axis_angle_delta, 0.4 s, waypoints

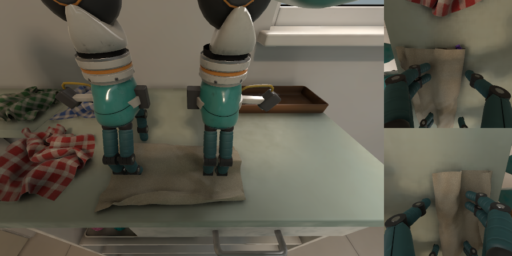R 374 -39 826, -1 0 -100, -100 2 1, 67, tips 0 -43 145, 12 41 147, -12 41 147. L 376 107 826, -3 1 -100, 100 -2 -3, 66, tips 0 42 146, 12 -41 147, -12 -41 147. Base. Head 0 42. Camera 192 0 1050, 74 0 -67, 0 -100 0

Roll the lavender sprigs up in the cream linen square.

right position: 0.0 0.0 -0.7; rotation: 0.56 0.78 0.28 0.1; gripper: 6.7; index: 0.0 0.0 0.0; middle: 0.0 0.0 0.0
left position: 0.0 0.0 -0.8; rotation: 0.08 -0.76 0.64 0.1; gripper: 6.5; thumb: 0.0 0.0 0.0; index: 0.0 0.0 0.0; middle: 0.0 0.0 0.0
base: 0.0 0.0 0.0
